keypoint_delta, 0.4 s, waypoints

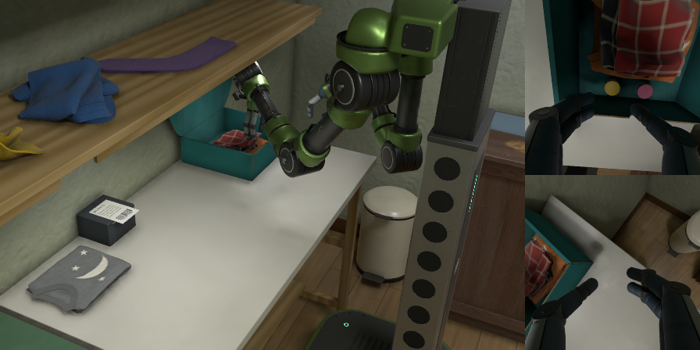R 223 913 2035, -33 91 24, 92 25 30, 40, tips 0 -29 145, 12 28 147, -12 28 147. L 7 910 1888, 0 100 0, 44 0 90, 49, tips 0 34 145, 12 -33 146, -12 -32 147. Base. Camera 1040, 1 49 87, 100 -3 0

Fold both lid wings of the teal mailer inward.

R500500500496499499504501501t500501500i500500500m500499500 L521530532510500501492501501t500500500i500500500m500500500 B500500500
